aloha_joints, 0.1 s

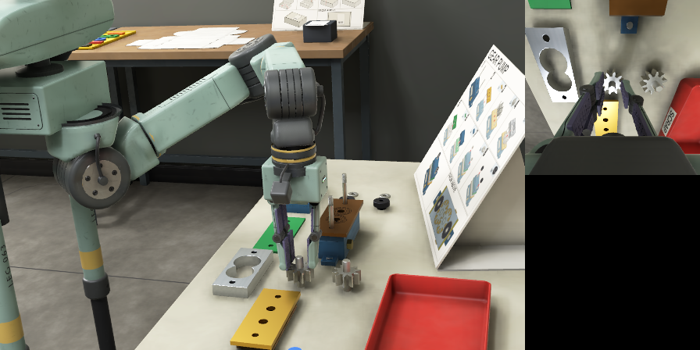R joints -48 111 76 115 65 92 20, 625 -101 914, 0 0 -100, 100 0 0, 26. Torso joints 573. Base. Camera 920 -1076 1406, -31 89 -34, 95 31 -7
[-0.846, 1.935, 1.330, 2.015, 1.140, 1.614, 0.342, 0.22, 0.573, 0.000, 0.000, 0.000]

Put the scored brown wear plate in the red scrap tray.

[-0.846, 1.965, 1.284, 1.974, 1.095, 1.656, 0.359, 0.55, 0.573, 0.000, 0.000, 0.000]
